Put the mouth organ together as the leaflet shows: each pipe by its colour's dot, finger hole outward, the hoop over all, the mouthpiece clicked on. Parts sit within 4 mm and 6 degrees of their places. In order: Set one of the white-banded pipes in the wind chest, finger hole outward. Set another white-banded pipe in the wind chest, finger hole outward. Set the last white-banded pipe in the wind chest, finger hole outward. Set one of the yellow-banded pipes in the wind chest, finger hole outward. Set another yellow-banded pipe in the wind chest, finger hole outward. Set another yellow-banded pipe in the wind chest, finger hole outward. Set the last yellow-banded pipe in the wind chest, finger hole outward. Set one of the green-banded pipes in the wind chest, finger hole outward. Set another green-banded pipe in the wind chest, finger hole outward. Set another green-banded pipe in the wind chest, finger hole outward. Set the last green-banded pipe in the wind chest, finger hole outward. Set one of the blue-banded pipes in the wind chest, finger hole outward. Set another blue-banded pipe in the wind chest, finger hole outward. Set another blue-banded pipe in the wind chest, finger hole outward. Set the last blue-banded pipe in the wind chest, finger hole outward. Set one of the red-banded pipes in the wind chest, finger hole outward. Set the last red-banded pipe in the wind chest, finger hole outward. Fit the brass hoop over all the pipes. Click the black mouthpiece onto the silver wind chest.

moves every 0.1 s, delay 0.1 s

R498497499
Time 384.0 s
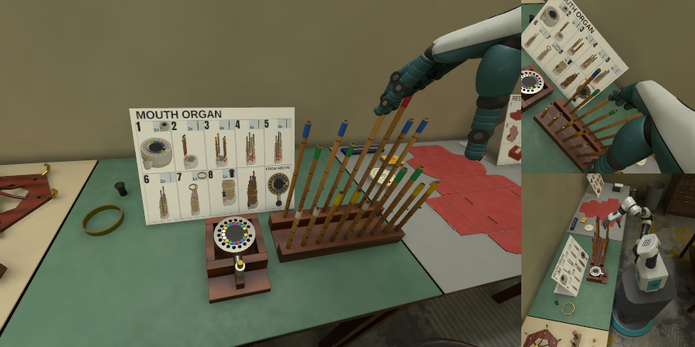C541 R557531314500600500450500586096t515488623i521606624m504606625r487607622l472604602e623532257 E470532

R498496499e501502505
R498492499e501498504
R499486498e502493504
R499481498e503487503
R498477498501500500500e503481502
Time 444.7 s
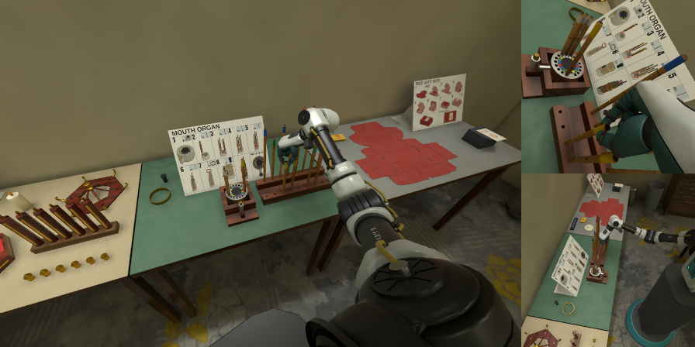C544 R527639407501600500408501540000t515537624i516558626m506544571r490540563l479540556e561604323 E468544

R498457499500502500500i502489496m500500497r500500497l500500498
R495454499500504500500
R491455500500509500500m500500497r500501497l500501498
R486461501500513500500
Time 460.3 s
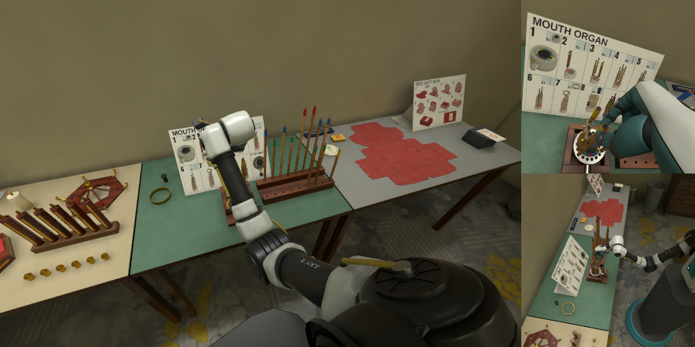C544 R473620392474596501502500600000t517536624i517557626m507545563r490543556l478542550e509619305 E468544

R501497499t500509497
hold
hold
hold
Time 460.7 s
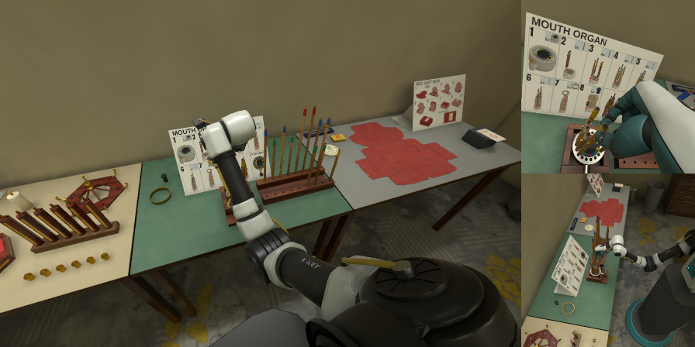C544 R473620393474596501502500600000t516536624i517557626m507545563r490543556l478542550e509619305 E468544

R500499499
R500499500
R500499501
hold
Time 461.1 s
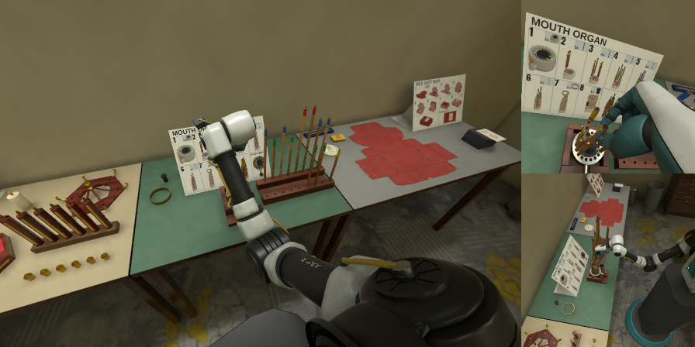C544 R474620393474596501502500600000t516536624i517557626m507545563r490543556l478542550e509619306 E468544

hold
R500498499
hold
hold
hold
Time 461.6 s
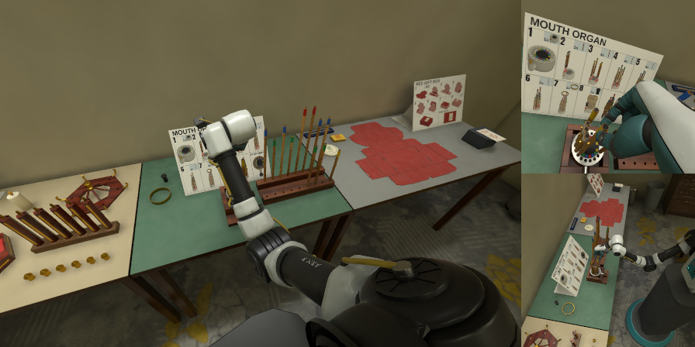C544 R474620393474596501502500600000t516536624i517557626m507545563r490543556l478542550e509619306 E468544

R499499498
R500500499
R500502499
R500502499
hold
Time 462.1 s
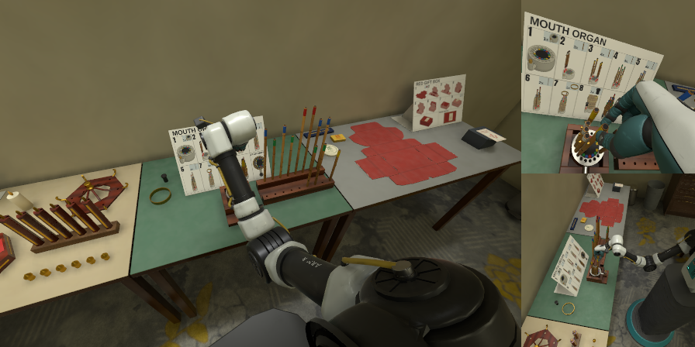C544 R474621394474596501502500600000t516536624i517557626m507545563r490543556l478542550e510619306 E468544

hold
hold
R499506497500498499500
R498513496501497499500
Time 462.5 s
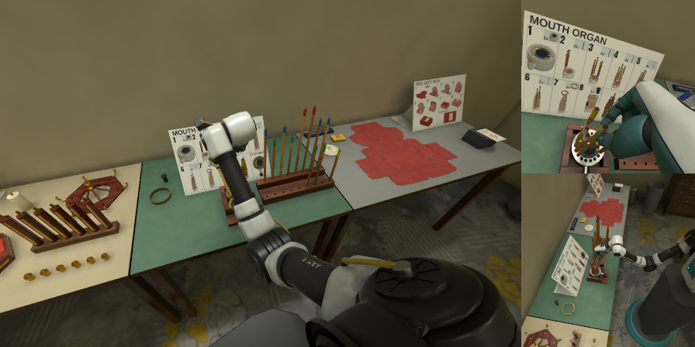C544 R474622394474596501502499600000t516536624i517557626m507545563r490543556l478542550e510619305 E468544

R497518495502496499500
R497516495502496499500
R498510496501497499500
R499503498
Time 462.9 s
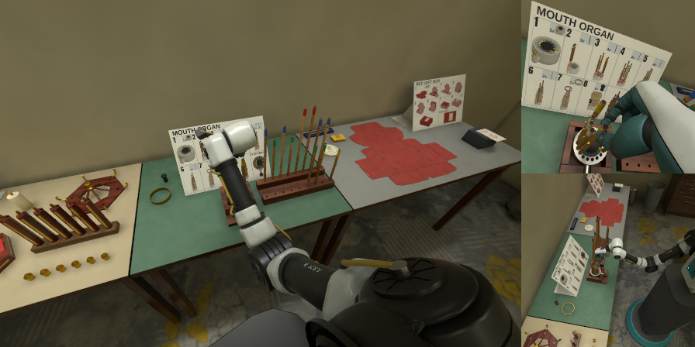C544 R473629392475597501497498600000t516536624i517557626m507545563r490543556l478542550e511622302 E468544

hold
hold
hold
Rt500504499i500495499
Rt500499500i500499500
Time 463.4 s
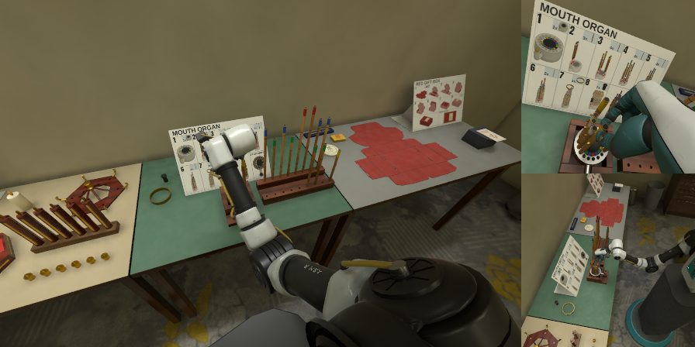C544 R473629392476597501496498600000t516536624i517557626m507545563r490543556l478542550e511622302 E468544

Rt500498500i500502500
Rt500496500i500504500
Ri500504500
Rm500500502r500499501l500499501
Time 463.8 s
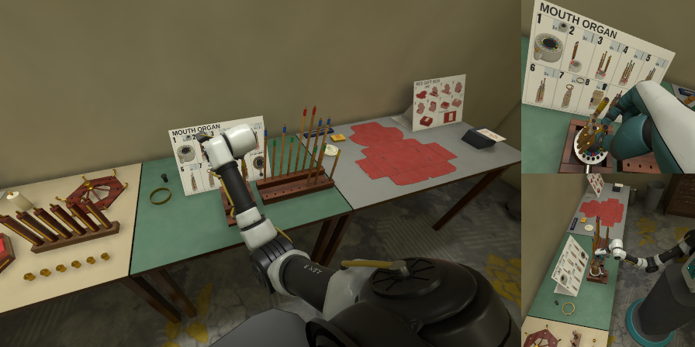C544 R473629392476597501496498600005t516533624i516561626m507545563r490543556l478542550e511622302 E468544

Ri499502500r500499502l500499503
Rt499499500m500499507r500498506l501498506
Rm500499504r500499504l500500504
Rm499499506r500499507l500500502
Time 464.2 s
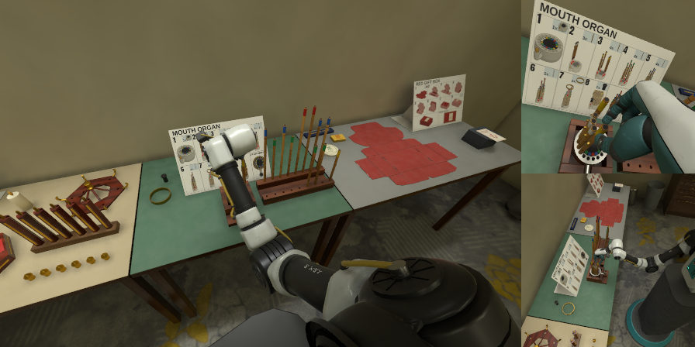C544 R473629392476597501496498600008t515531624i516563626m507544568r490541560l478540555e511622302 E468544

R500491498t500498500i500501499m499500505r500499505l500500502
R501478499m500500505r500499503
R511464502m500500502r500500501
R527455506m500500501l501500502
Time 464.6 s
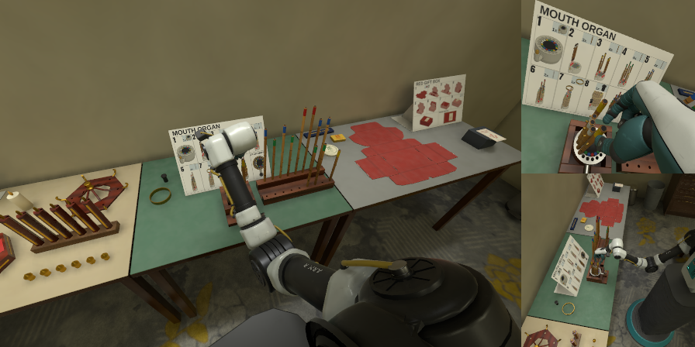C544 R473625392475597501496498600010t515529625i516564625m506543573r490540565l478540557e511620305 E468544

R545456511500501498500
R558467515500503497500
R566479518499505496500l500499501
R568489519499506495500
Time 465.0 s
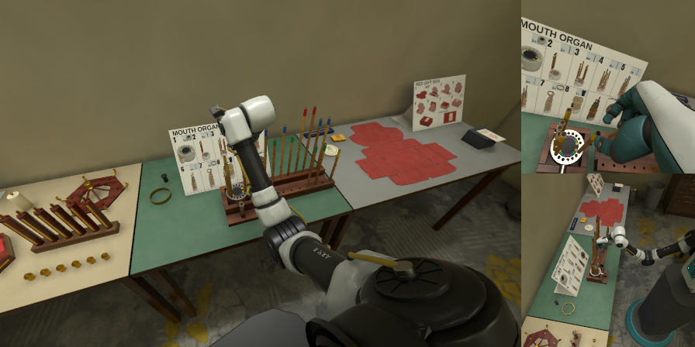C544 R492610398478598502499498600010t515529624i516564625m506543574r490540566l479540559e527616317 E468544

R568493518499506495500
R569497518500507494500
R569497519500507494500
R569498519499507494500
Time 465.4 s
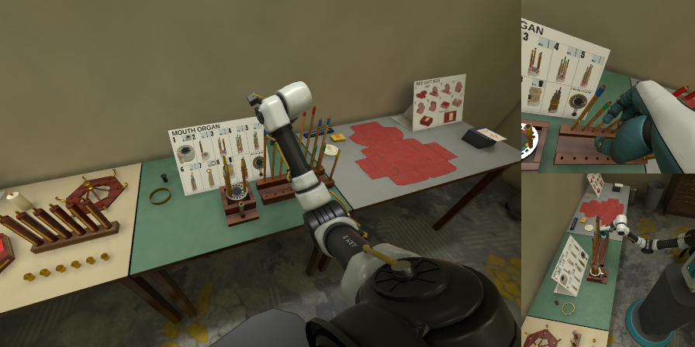C544 R519609406485599502507499600010t515529624i516564625m506543574r490540566l479539560e550610321 E468544

R568497519499507495500
R569498519499507494500
R568499519499506494500
R569501519499506494500
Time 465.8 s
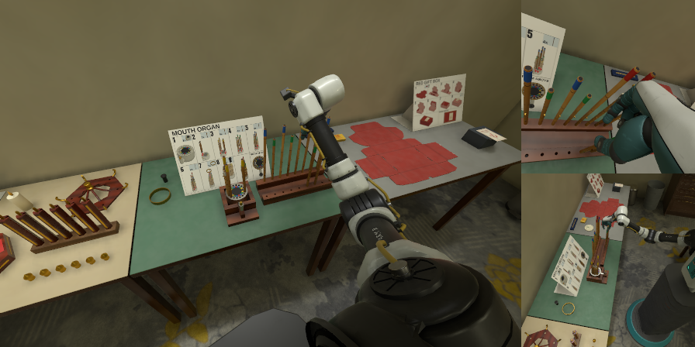C544 R546609414493600501516500599010t515529624i516564625m506543574r490540566l478539560e567601323 E468544

R567510518499506495500
R561524516499505496500
R551536514500503497500
R540542511
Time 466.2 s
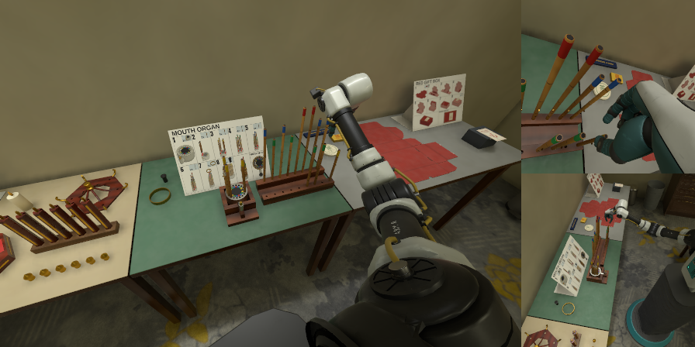C544 R572615422499600499523501597010t515529624i516564625m506543574r490540566l478539560e574595323 E468544

R527539506501501499500
R514532502
R505521500
R500510499
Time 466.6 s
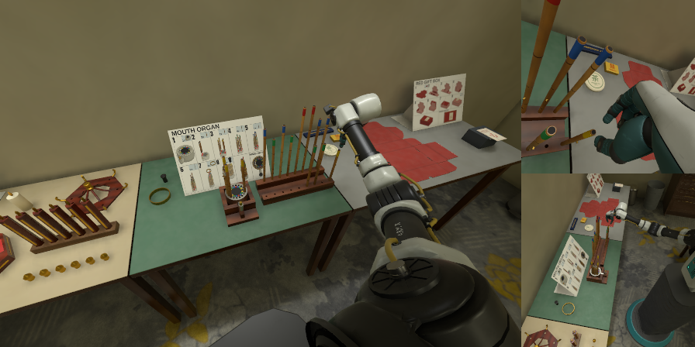C544 R582630425500600500524500597010t515529624i516564625m506543574r490540566l479539560e574597321 E468544

hold
R499499498
hold
R500499498
R500505499
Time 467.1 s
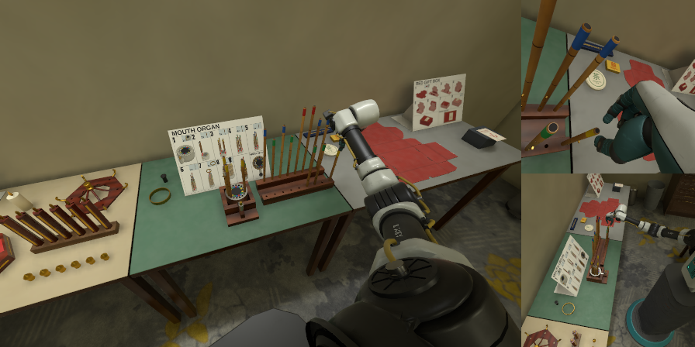C544 R582632425500600500524500597010t515529624i516564625m506543574r490540566l479539560e574598321 E468544

R500513500
R499516500
R499515499t500505500i500497500
R499508499
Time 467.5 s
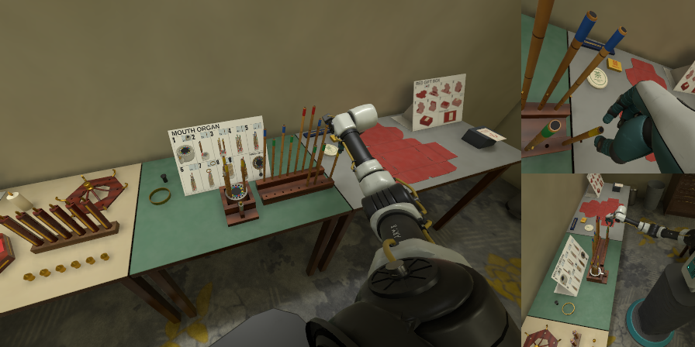C544 R582637426500600500524500597010t515529624i516564625m506543574r490540566l478539560e573599321 E468544

Rt500505500i500497500
R499498498t500505500i500496500
Rt500505500
Rt500505500i500496500
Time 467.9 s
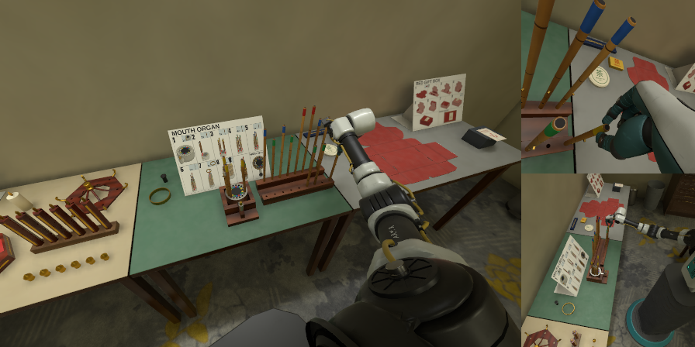C544 R582639426500600500524500597001t515536625i516560625m506543574r490540566l479539560e572600321 E468544

Rt500502499i500498499
Rt500506498i501494498m500500498r500500499l500501498
R500496499t501509497i502491497m500500497r500500497l501500497
R499485499t501509497m500500497l501501497
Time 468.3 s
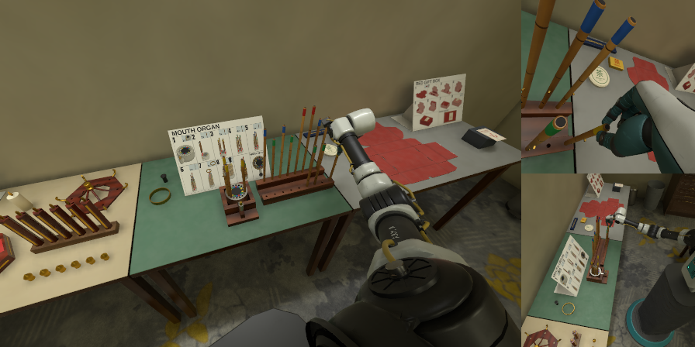C544 R583639426500600500524500597000t515537625i516559625m506544573r490540565l478539558e572600321 E468544

R499471498t501509497m500500497r500500497l501501497
R498459496500499500500t501509497i501491497m500500497r500500497
R497456494500497500500m500500497r500500497l500500498
R492460488500493500500m500500497r500500497l500500498
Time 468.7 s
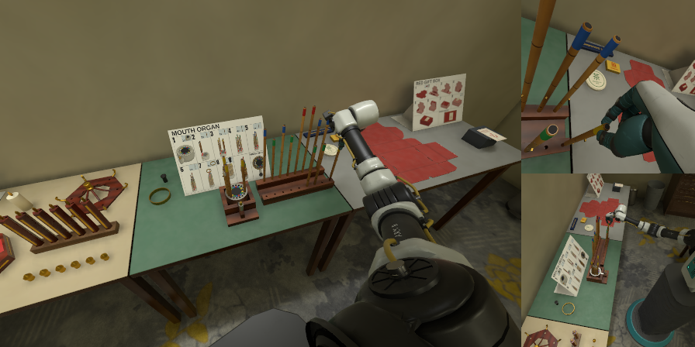C544 R582628425500600500523500597000t515538624i516559625m506544569r490540561l479540555e575596322 E468544

R487469483500488500500
R480481480499484500500m500500497r500501497l500501498
R474489479499481500500
R466495477500476500500m500500497l500501498
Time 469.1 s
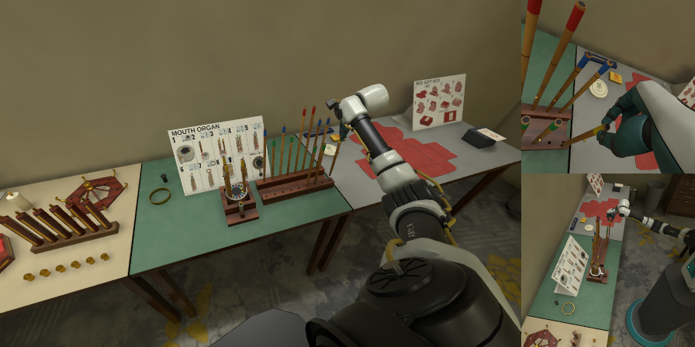C544 R576618420500600500507500600000t515538624i516559625m507544565r490541558l479541552e585592317 E468544

R460497475500472500500m500501498r499501499
R454499478500470501500
R450499483499469501500
R446499489499468501500r500502499
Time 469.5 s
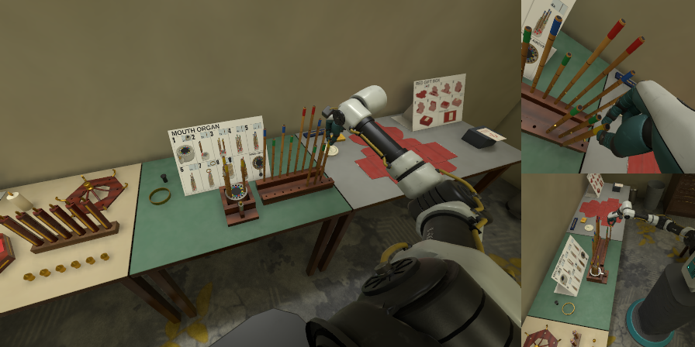C544 R561617411501600500470500596000t515538624i516559625m507545563r490542556l478542551e591589314 E468544

R445498492500468501500
R445499495500469501500
R446499496500469500500
R444499498500469500500
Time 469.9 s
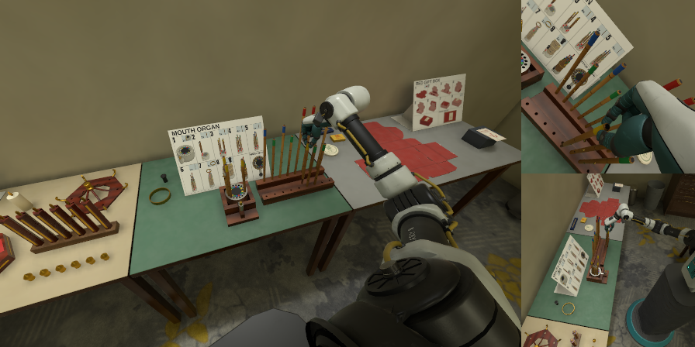C544 R540617408500600500433500575000t515538624i516559625m507545563r490543556l478542551e575598320 E468544

R445498498500469500500
R446498498500469500500
R446497498500469500500
R446497498500470500500
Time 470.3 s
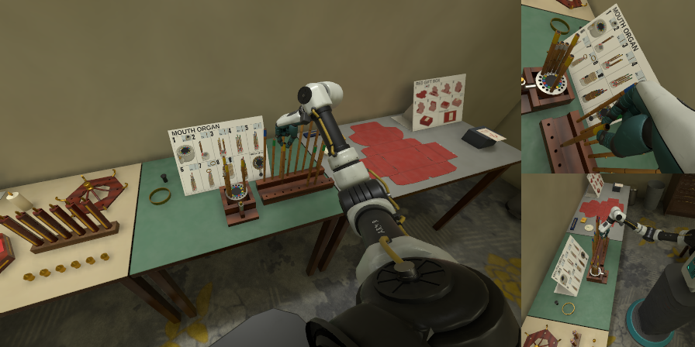C544 R519618408500600500408500540000t515538624i516559625m507545563r490543556l478542551e552599329 E468544

R446497497500471500500
R449498497500476500500
R454498497501481500500
R462499498501485500500
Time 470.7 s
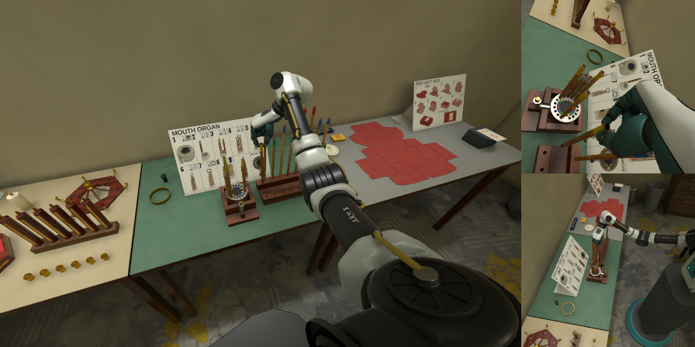C544 R498618407500600499400500505000t515538624i516559625m507545563r490543556l478542551e531590334 E468544

R470499498501488500500
R477500497500493500500
R483501497500497500500
R491501498
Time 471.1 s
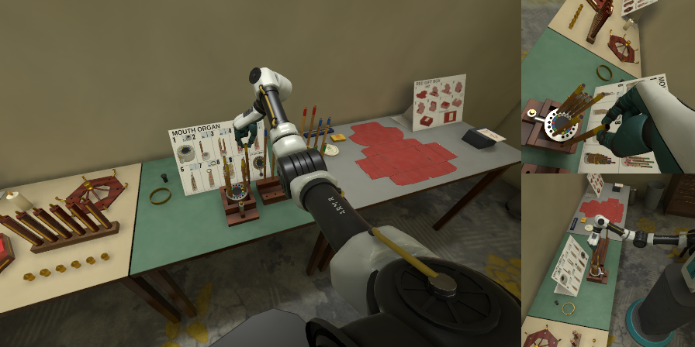C544 R487618407500600500400500490000t515538624i516559625m507545563r490543556l478542551e523584336 E468544

hold
hold
hold
hold
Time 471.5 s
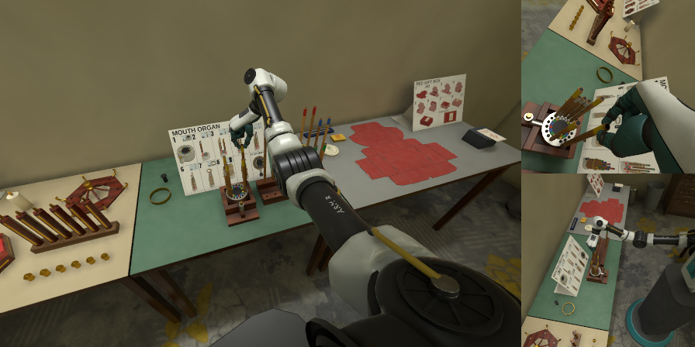C544 R486619407500600500400500490000t515538624i516559625m507545563r490543556l478542551e522583336 E468544

hold
R499499497
R498499496500501501500t502509497
R498500495500502501500
R499500496500502501500
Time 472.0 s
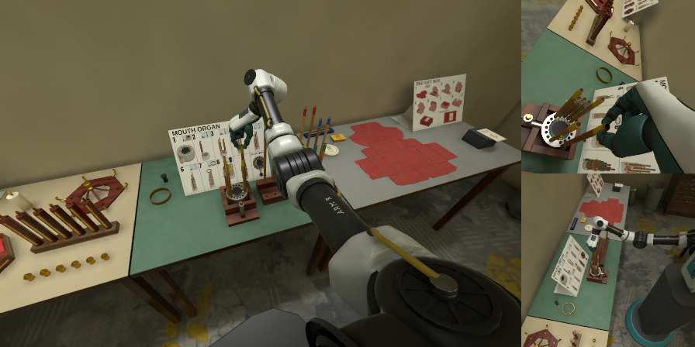C544 R485619407499600500400499491000t516538624i516559625m507545563r490543556l478542551e522585335 E468544

R498501496500502501500
R498500496
R498500496500502501500
R498500496
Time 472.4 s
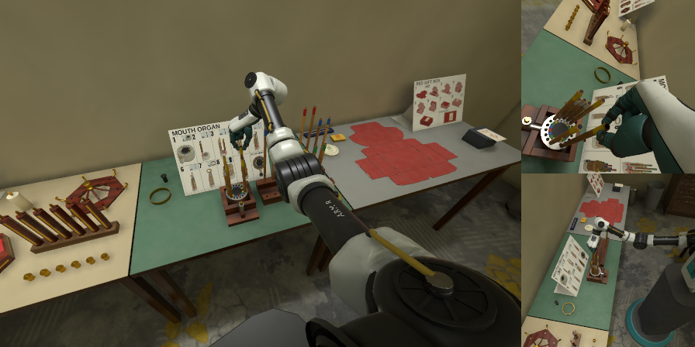C544 R484620406498600500400498494000t516538624i516559625m507545563r490543556l478542551e523588334 E468544

hold
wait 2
R499498498
hold
R498498498
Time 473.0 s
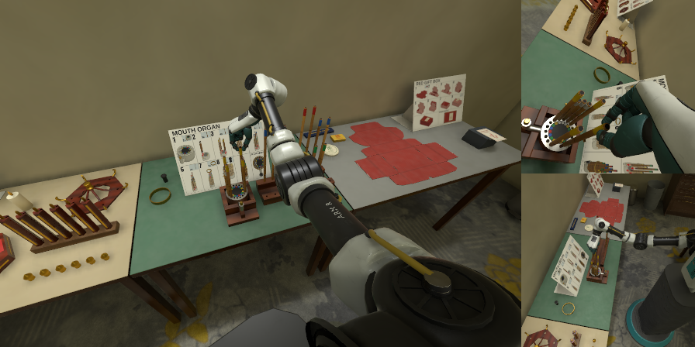C544 R484620406498600500400497494000t516538624i516559625m507545563r490543556l478542551e523589334 E468544

hold
R499498499
hold
hold
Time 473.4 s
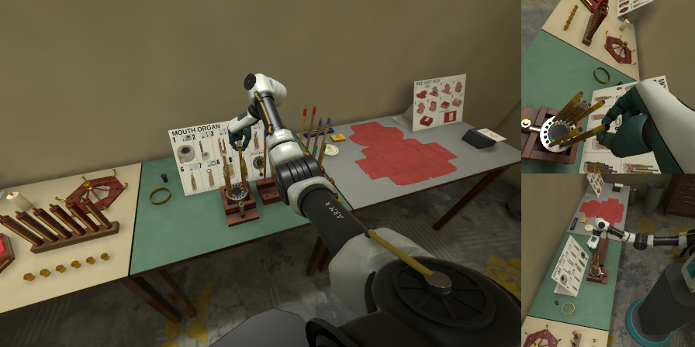C544 R484620406498600500400498494000t516538624i516559625m507545563r490543556l478542551e523588334 E468544

hold
R500499498
R500500498
R500501498
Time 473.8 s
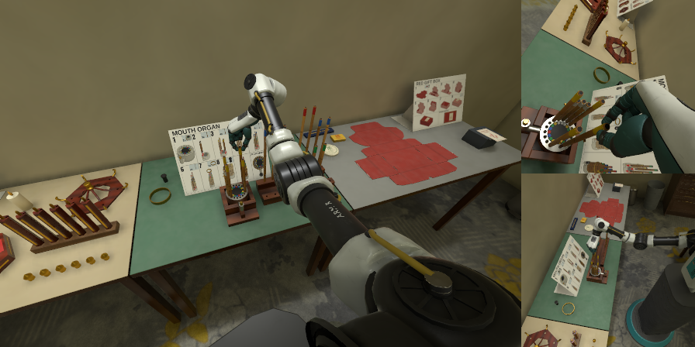C544 R484621406498600500400498494000t516538624i516559625m507545563r490543556l478542551e523588334 E468544

R500501498
hold
hold
hold
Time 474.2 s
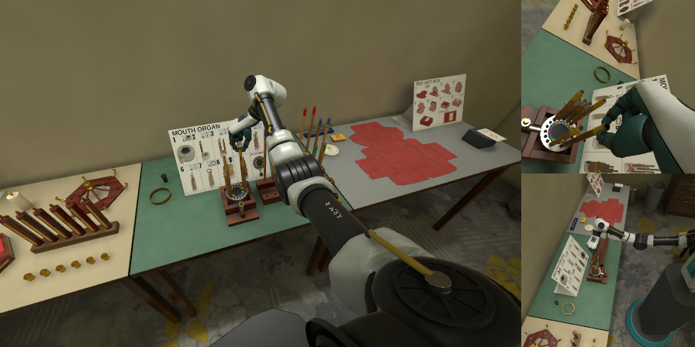C544 R484621406498600500400498494000t516538624i516559625m507545563r490543556l478542551e523588334 E468544

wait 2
R500506498501500501500
R500514498
R501519497
R501516497
R500510497
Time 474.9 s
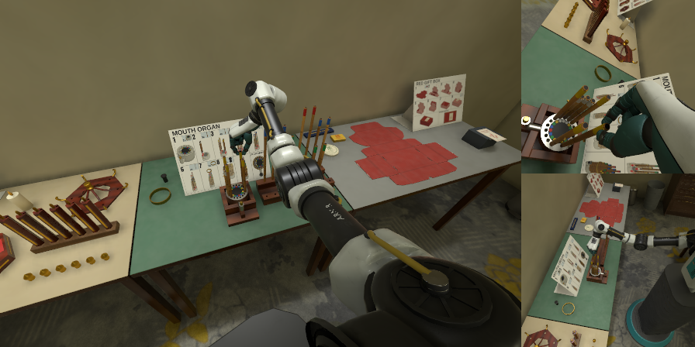C544 R484627406497600500400497494000t516538624i516559625m507545563r490543556l478542551e524591333 E468544

hold
R500499498
R500498498501500500500
hold
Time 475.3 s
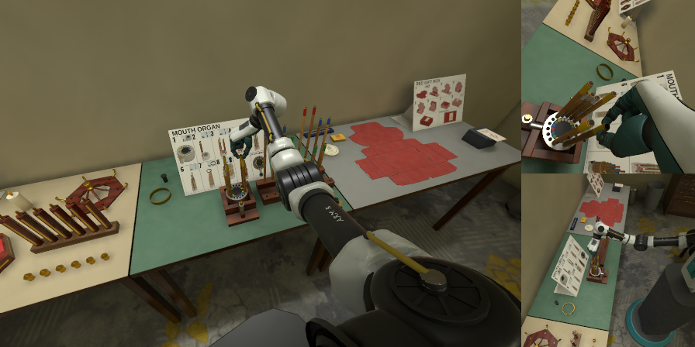C544 R484629406497600500400497494000t516538624i516559625m507545563r490543556l478542551e524592333 E468544

R500498498
hold
Rt501504499i501496499
Rt500501500i500499500
Rt500498500i500502500
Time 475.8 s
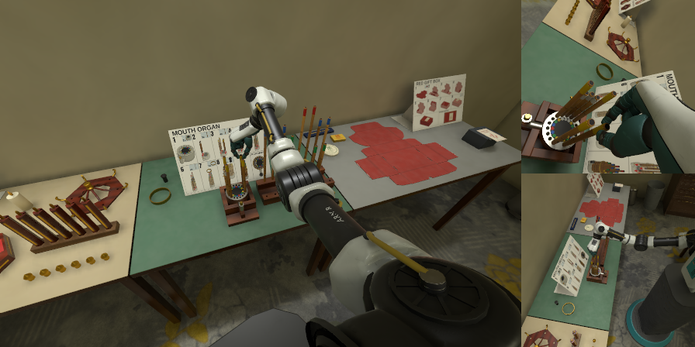C544 R484629406497600501400497494000t516537625i516559625m507545563r490543556l478542551e524592333 E468544

Rt500496500i499504500
hold
Rt500496500i500501500m500500502r500499501l500499501
Rm500500504r500499502
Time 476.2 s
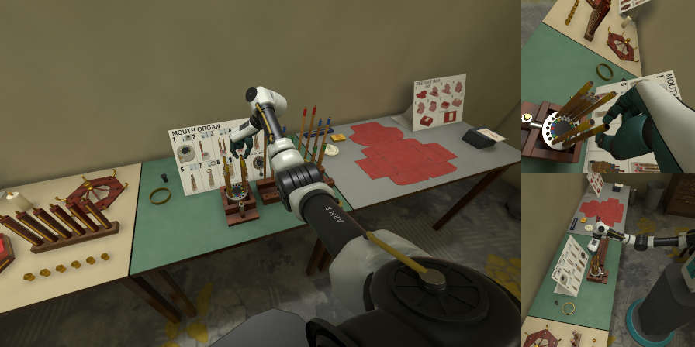C544 R484629406497600501400497494006t516533625i516563625m507545564r490543556l478541551e524592333 E468544

Ri500499500m500499504r500498506l501498505
R500492498t499498500i499501500m500497505r500499504l501499504
R500482498m500499505r500497504
R498476504502501503500t500498500m500499504r500498504l500500503
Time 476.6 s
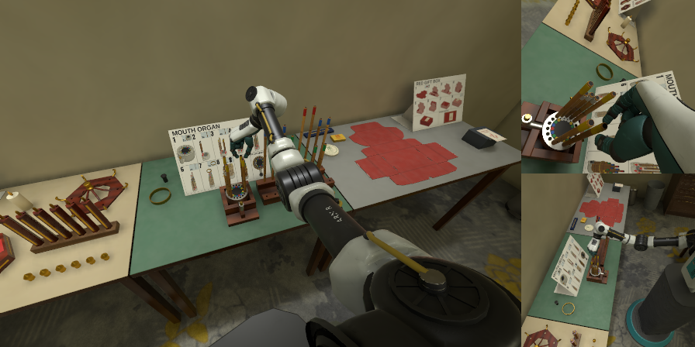C544 R484627406497600501400497494008t515530624i515564625m507542570r490541561l479540555e524592333 E468544

R493481515505504508500t500499500
R489491524508506512500m500500502
R488501527509508513500r500501501l500500502
R490509522508507511500r500501501
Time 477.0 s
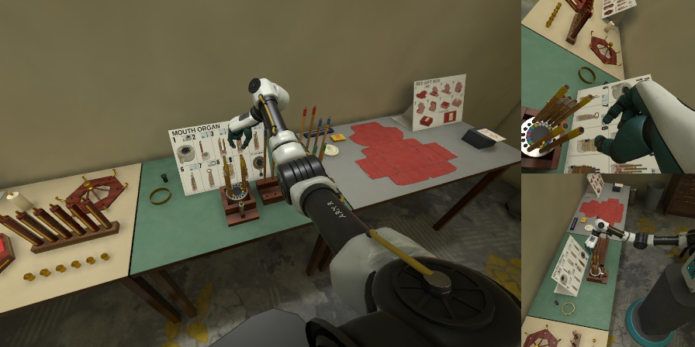C544 R480623414484598510401484500009t515530624i515564626m507542573r490539565l478539558e525588335 E468544

R492513514505504507500m499501501r500501501
R495511506503502503500
R497505501m500501501
hold
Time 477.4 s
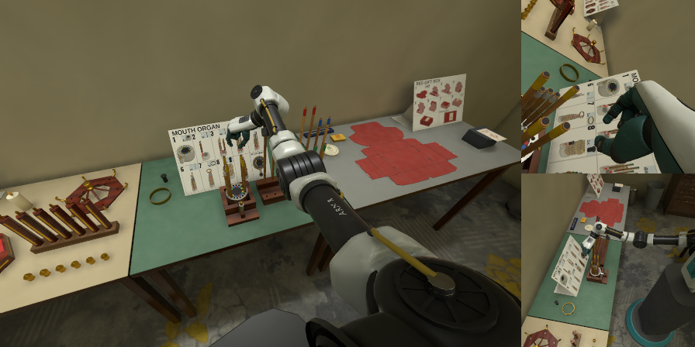C544 R478627419478596515403477504009t515530624i515564626m506543573r490540566l478539559e524586335 E468544

hold
hold
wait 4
R501486497
R503472497
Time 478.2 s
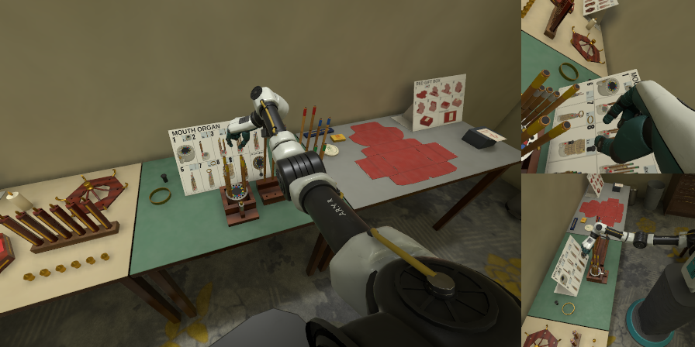C544 R478627419478596515403477504009t515530624i515564626m507543574r490540566l478539559e524586335 E468544

R505455499
R507444499
R508435499500501499500
R511435500499503499500
